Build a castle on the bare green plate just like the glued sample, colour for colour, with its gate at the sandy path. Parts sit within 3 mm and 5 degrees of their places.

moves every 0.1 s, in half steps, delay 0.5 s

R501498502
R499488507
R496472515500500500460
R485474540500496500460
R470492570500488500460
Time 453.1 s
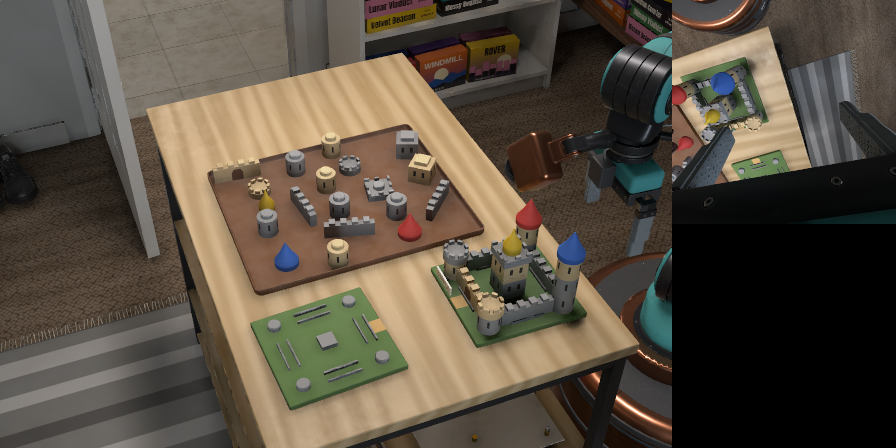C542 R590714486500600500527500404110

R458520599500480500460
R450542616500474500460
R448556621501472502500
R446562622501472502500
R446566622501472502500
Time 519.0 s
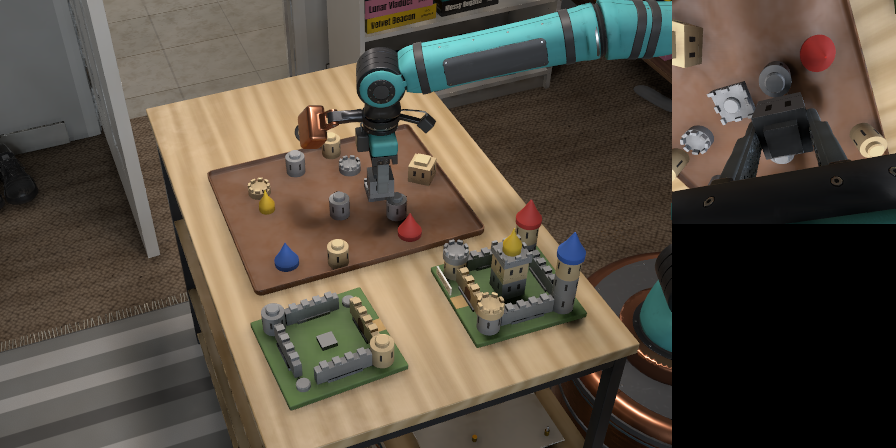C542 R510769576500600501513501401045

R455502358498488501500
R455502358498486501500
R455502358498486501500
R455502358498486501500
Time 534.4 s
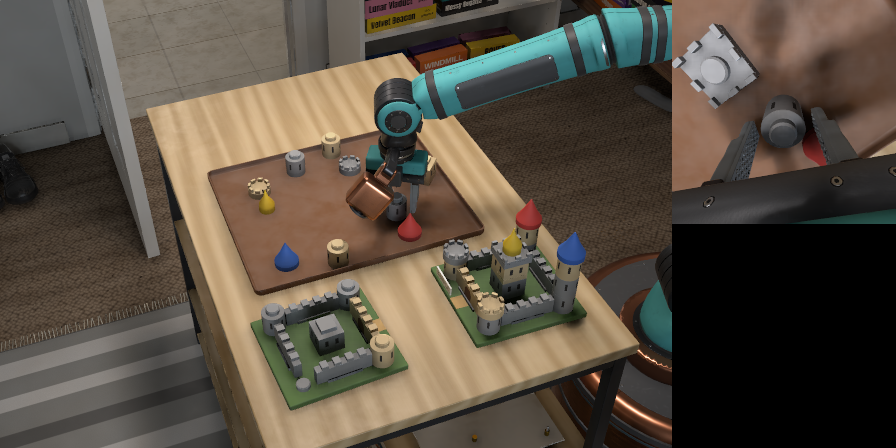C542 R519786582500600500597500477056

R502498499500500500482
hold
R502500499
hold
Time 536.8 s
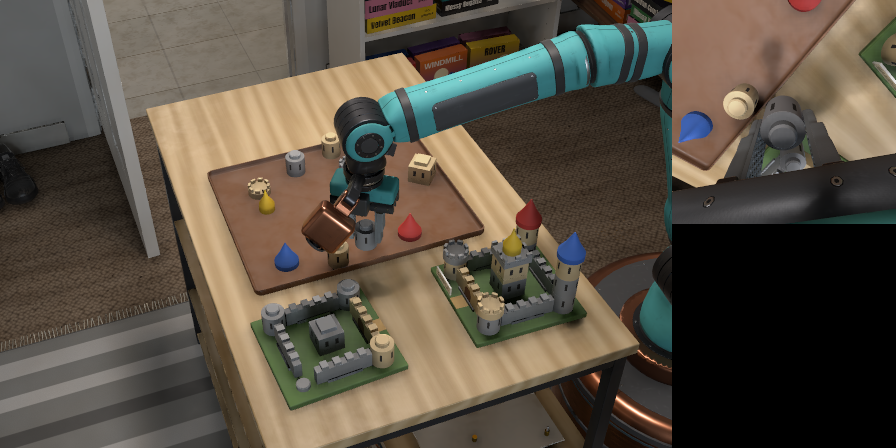C542 R501769538500600500596500470038

R444494358500506500500
R444494358498506501500
R443498361498506501500
R447506368498506501500
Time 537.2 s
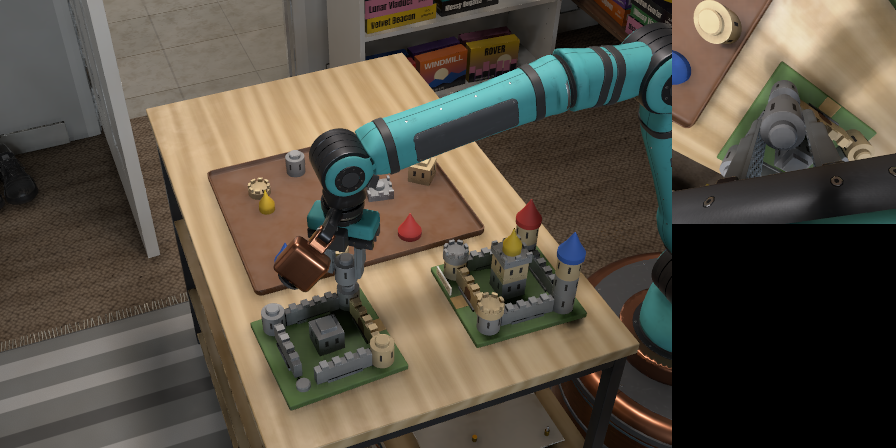C542 R492768515500600500595500468038

R456518390
R470526421
R482522453
hold
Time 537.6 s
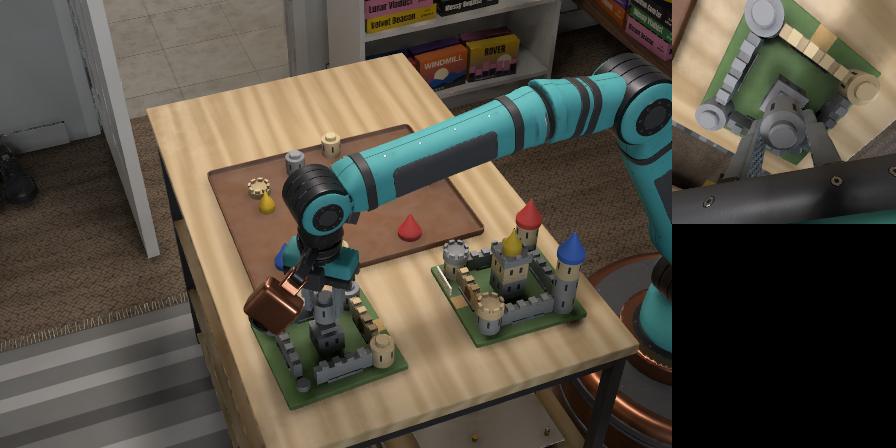C542 R483767493500600500593500464038

hold
hold
hold
R502518504
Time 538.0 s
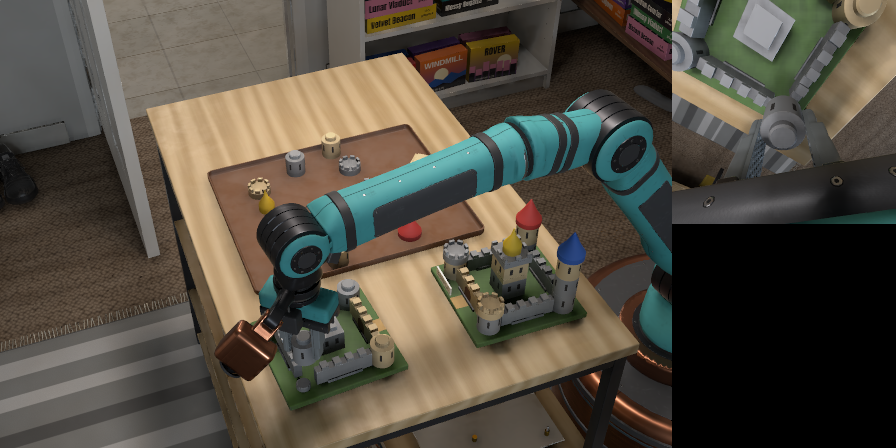C542 R476771476500600500593500462038

R501538508
R502556510500502500500
R502560510
R503552507
R502540505
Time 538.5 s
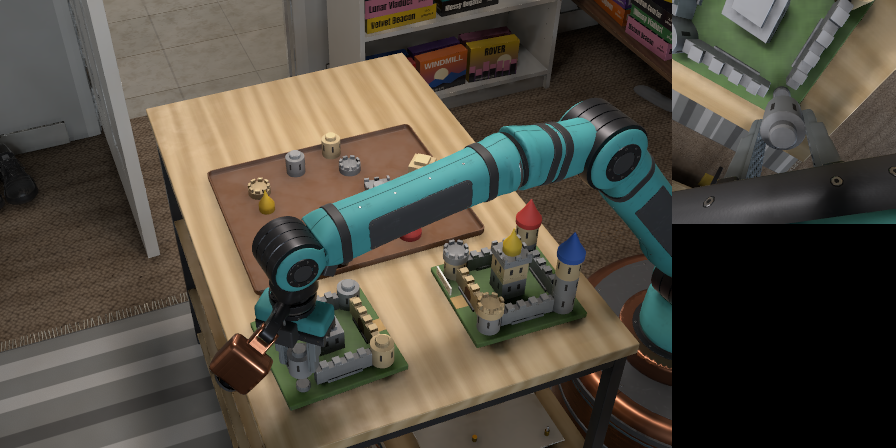C542 R476772474500600500593500462038

R502524504
R502512504500500500514
hold
hold
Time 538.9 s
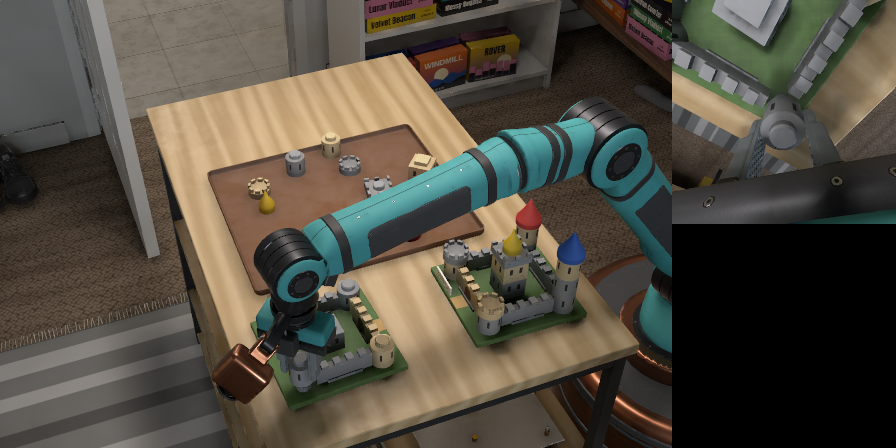C542 R476780475500600500592500462038

hold
R501492502
R502476504
R501454508
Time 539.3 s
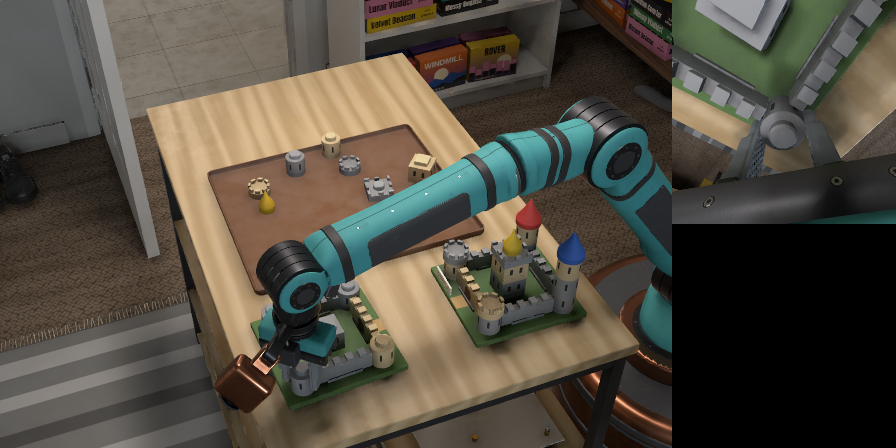C542 R476784476500600500592500462052

R501428532
R499416564500500500504
R498428601
R498454630
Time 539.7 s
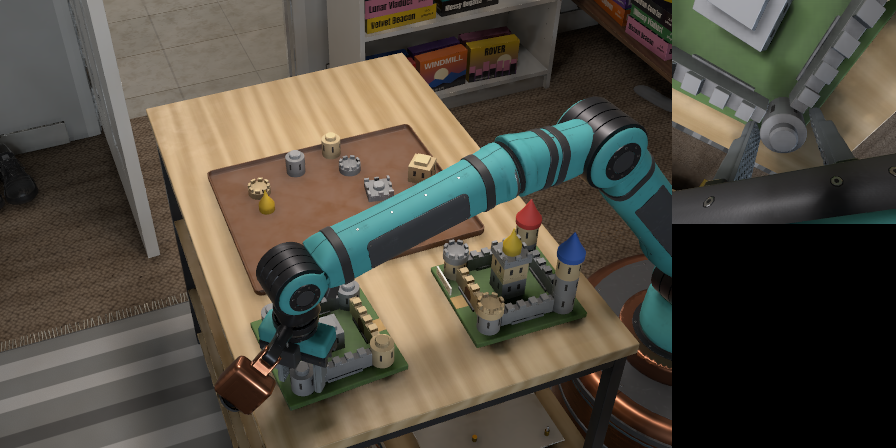C542 R476785476500600500592500462052

R496478646500502500500
R495490653
R494494656
R497496657
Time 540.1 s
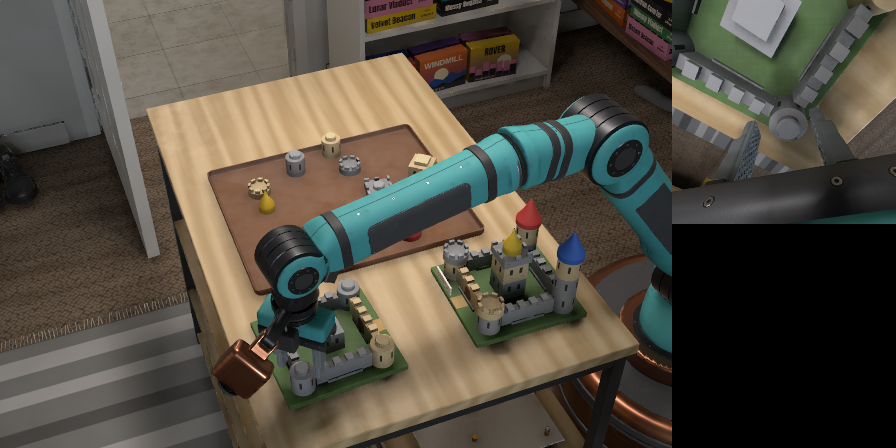C542 R475775481500600500592500462056

R497496657
R497498657501502502500
R497496657
R497498657
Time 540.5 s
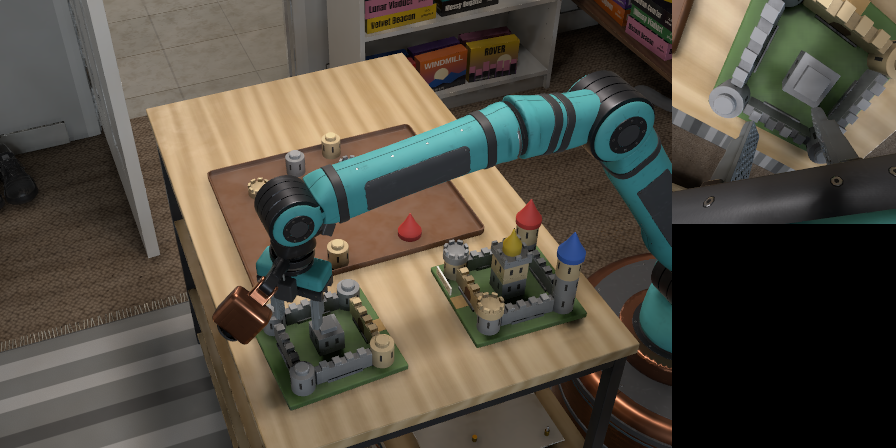C542 R474771503500600500592500461056

R496496655
R496496655502502499500
R496496655
R496498655
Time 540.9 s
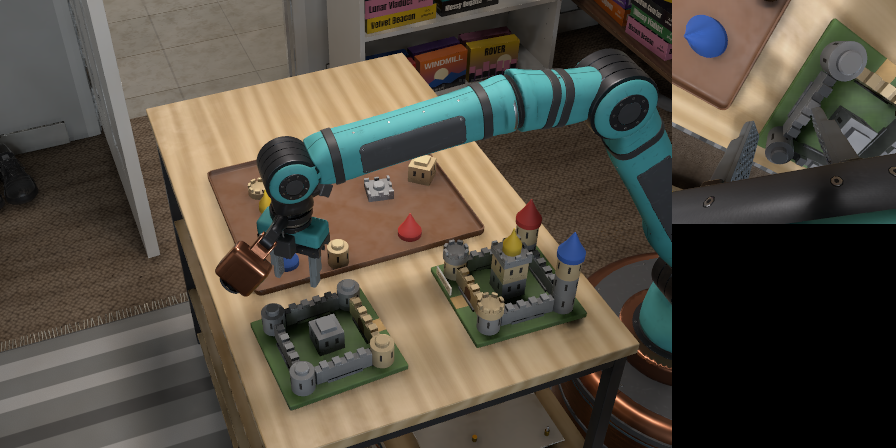C542 R473771527500600500592500460056

R497498657
R496498655
R496498655500502500500
R496498655
